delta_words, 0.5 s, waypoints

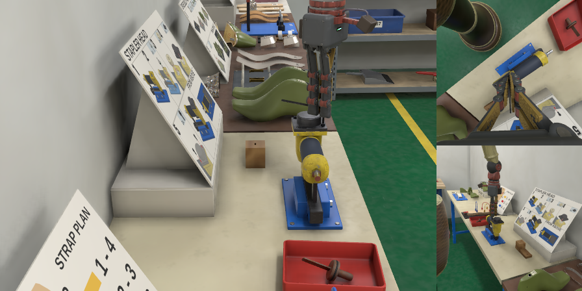R 186 364 1048, -1 100 0, -60 -1 -80, 3. Base. Camera 1355, -1 39 92, 100 3 0

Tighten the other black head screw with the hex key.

R right 7 down 2 away 2 tipnear 1 cw 71 close 3 B500500500
